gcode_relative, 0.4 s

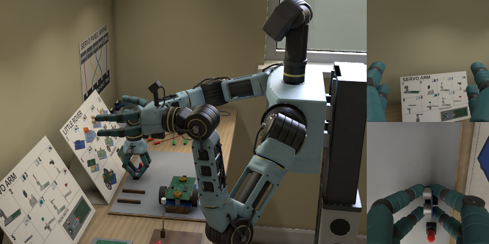R 580 -209 35, -6 0 -100, 100 3 -6, 6, tips 19 -11 130, 19 11 130, -19 11 130, -19 -11 130. L 470 372 486, 98 -19 -7, -19 -98 3, 112, tips 19 66 131, 19 -66 131, -19 -66 131, -19 66 131. Base. Camera 82 1598 980, 17 -91 -37, -98 -18 0

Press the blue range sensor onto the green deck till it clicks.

T1 G91 G1 X-4.5 Y-0.3 Z-1.2 A0.2 B-9.9 C0.1 S0.0
T2 G91 G1 X0.3 Y-0.1 Z-0.1
